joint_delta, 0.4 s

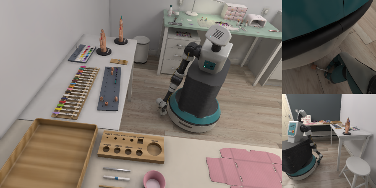R joints 28 9 30 35 -46 -86, 164 -286 26, -49 -27 -83, 33 82 -47, 2, tips 15 35 124, 16 59 125, 7 45 63, -10 43 56, -22 41 51. Torso joints 12. Base. Camera 1545 75 1516, -67 -32 -66, -50 86 8

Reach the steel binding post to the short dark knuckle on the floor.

R491500515500491503498t501510497i502489496m500500500r500500500l501500500 B500500500
